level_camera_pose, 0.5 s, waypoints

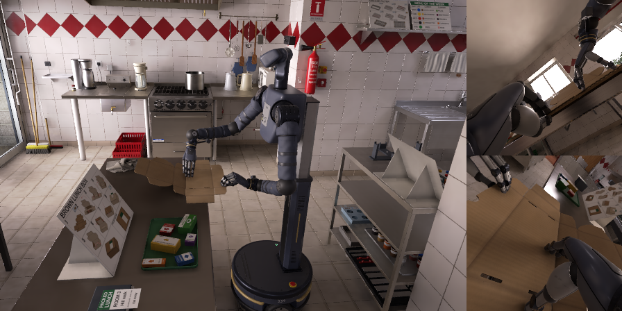R -219 845 1791, -1 100 -2, -2 -2 -100, 96, tips 15 -13 123, 21 106 124, 5 106 124, -13 107 122, -28 104 102. L -30 853 1654, -90 43 -11, 43 90 4, 0, tips 16 -41 123, 20 -54 125, 5 -55 124, -12 -53 121, -27 -53 109. Base. Camera 1740, 1 38 93, 100 -3 0
R445711698499600498498498400096t500500500i500500500m500500500r500500500l500500500 L493713663410543489543590504000t500500500i500500500m500500500r500500500l500500500 B500500500

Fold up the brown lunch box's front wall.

R445714698500600500498500400096m499501502 L493714663411544489544590505004t500503500i500498500m500498500r500498500l500497500
